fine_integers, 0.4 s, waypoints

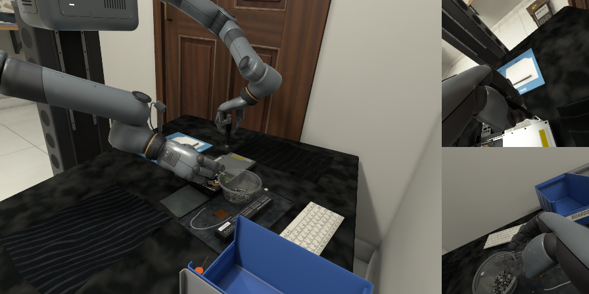R 552 -1 627, 30 81 -50, 94 -35 1, 8, tips 17 29 123, 25 63 125, 6 44 75, -13 40 66. L 421 255 611, -1 -3 -100, 97 24 -2, 8, tips 16 -34 123, 25 -58 124, 6 -59 124, -14 -43 56. Base. Camera 883 -468 960, -50 74 -44, 81 59 7
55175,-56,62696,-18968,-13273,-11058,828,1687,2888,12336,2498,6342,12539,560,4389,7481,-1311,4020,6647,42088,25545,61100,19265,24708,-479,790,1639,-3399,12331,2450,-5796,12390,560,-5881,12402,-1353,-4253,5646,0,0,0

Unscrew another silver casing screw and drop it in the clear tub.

55175,-29,62690,-18975,-13277,-11056,834,1625,2958,12411,2478,6351,12537,560,4392,7435,-1317,4020,6608,41866,25557,61117,7221,30328,-288,0,2200,-7001,10528,2347,-3860,11489,560,-3958,11327,-1340,-4239,5664,1,14,1
